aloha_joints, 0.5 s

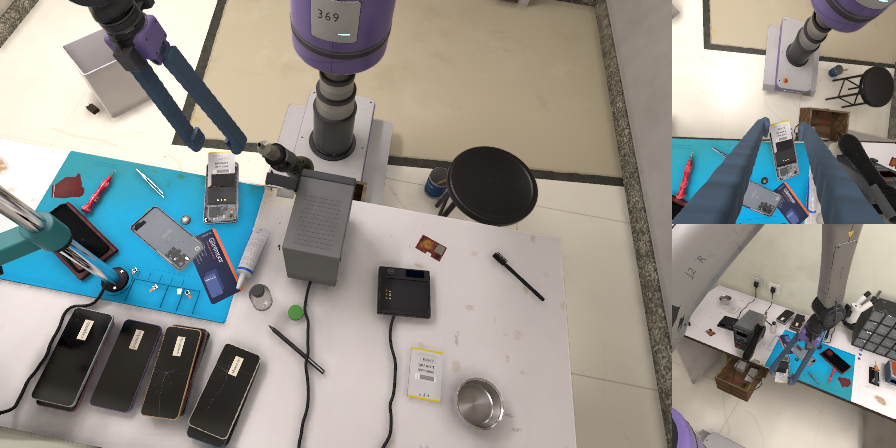R joints 30 44 119 19 29 -46, 515 -205 74, -8 22 -97, 2 98 22, 78. Torso joints 237. Camera 1032 126 815, -44 -3 -90, -17 98 5
[0.520, 0.762, 2.084, 0.325, 0.498, -0.805, 0.41, 0.237]

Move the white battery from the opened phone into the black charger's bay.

[0.383, 0.750, 2.178, -0.081, 0.298, -0.544, 0.41, 0.237]
